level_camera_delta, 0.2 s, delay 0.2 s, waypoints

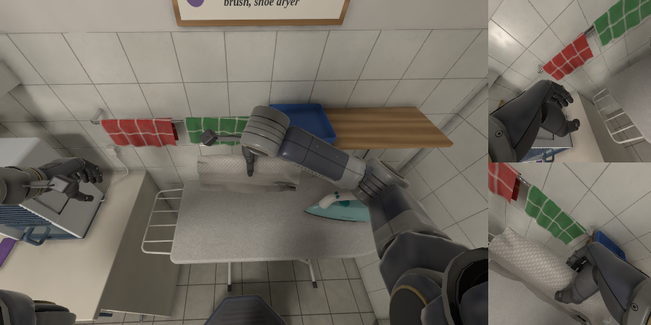R 17 419 363, 0 100 2, -2 -2 100, 47, tips 16 2 124, 21 64 126, 4 63 126, -13 62 122, -28 90 109. L -394 431 273, -1 100 9, 7 9 -99, 37, tips 15 -21 124, 21 -73 125, 4 -73 125, -13 -73 122, -28 -74 109. Base. Camera 1683, 0 77 64, 100 0 0

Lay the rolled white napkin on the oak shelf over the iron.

R558462501499500500485t499520500i500491497m500494498r500497499l500500500 L500500500500500499499t500500500m500501500l500500500 B500500500
